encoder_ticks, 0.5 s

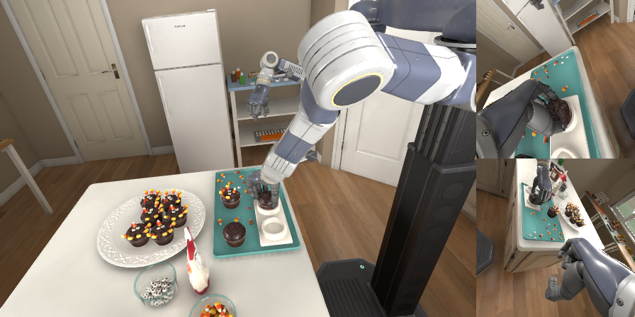R joints 88 47 -64 101 79 -96 -53, 388 -347 149, 0 0 -100, 58 81 0, 27, tips 16 18 106, 16 77 108, 6 44 75, -10 40 66, -21 39 59. L joints 19 101 -143 98 47 1 50, 421 29 49, 0 -1 -100, -34 94 -1, 42, tips 16 -16 125, 21 -72 126, 4 -73 125, -13 -67 122, -28 -68 110. Torso joints 718. Base. Camera 495 651 575, 1 -86 -52, -99 5 -10
3050,2581,1319,3192,2952,957,1439,27,16,18,106,16,77,108,6,44,75,-10,40,66,-21,39,59,2266,3196,426,3164,2583,2055,2617,42,16,-16,125,21,-72,126,4,-73,125,-13,-67,122,-28,-68,110,718,0,0,2048

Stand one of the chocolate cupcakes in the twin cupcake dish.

3050,2581,1319,3192,2952,957,1439,11,18,30,106,17,64,108,6,44,75,-10,40,66,-21,39,59,2265,3198,426,3164,2584,2056,2618,53,15,-8,126,21,-84,127,4,-85,126,-13,-82,123,-28,-82,111,718,0,0,2048
